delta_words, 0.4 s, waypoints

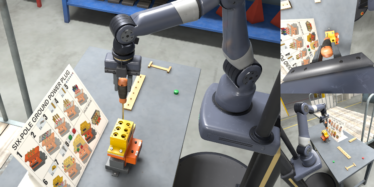R -25 768 866, 0 100 0, 100 0 -10, 31. Base. Camera 1893, 3 68 74, 100 -4 0

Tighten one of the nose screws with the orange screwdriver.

R right 3 near 1 ccw 55 close 10 B500500500
